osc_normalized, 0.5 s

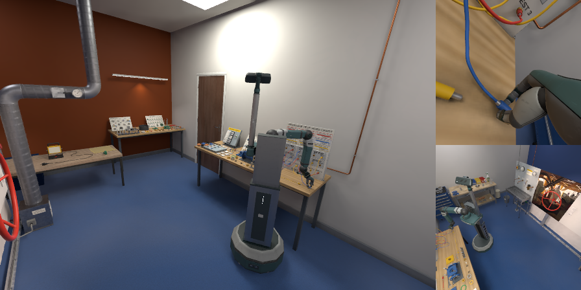R 237 -453 796, -15 -9 -98, 56 -83 -1, 4, tips 16 33 124, 16 59 126, 7 45 62. Base. Camera -1689 20 1711, 92 27 -28, 29 -95 5

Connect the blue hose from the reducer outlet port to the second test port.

[0.106, -0.022, 0.001, -0.190, 0.217, 0.408, 0.99, 0.000, 0.000, 0.000, 0.000, 0.000, 0.000, 0.000, 0.000, 0.000, 0.000, 0.000, 0.000]
